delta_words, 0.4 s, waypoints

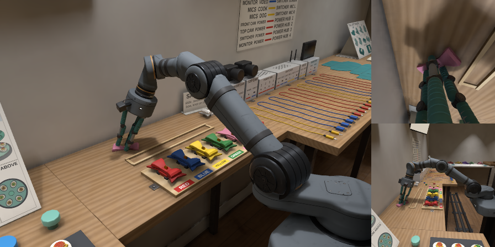R -215 504 899, -39 92 -4, 91 40 11, 26. Base. Camera 1383, 0 43 91, 100 0 0

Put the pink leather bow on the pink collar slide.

R right 16 up 44 away 2 cw 1 close 5 B500500500
